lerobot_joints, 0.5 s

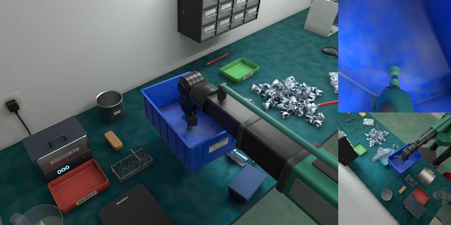R joints -41 89 111 111 0 -89 -153, 581 461 123, 0 0 -100, 23 -97 0, 0. Torso joints 579. Camera -62 425 798, 73 12 -68, 13 -99 -4
{"j1.pos": -40.9, "j2.pos": 89.0, "j3.pos": 111.3, "j4.pos": 111.4, "j5.pos": 0.2, "j6.pos": -88.9, "j7.pos": -152.6, "grip.pos": 0, "t1.pos": 578.7}

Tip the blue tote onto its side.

{"j1.pos": -39.2, "j2.pos": 89.9, "j3.pos": 143.2, "j4.pos": 143.2, "j5.pos": 0.2, "j6.pos": -89.8, "j7.pos": -133.8, "grip.pos": 0, "t1.pos": 578.9}
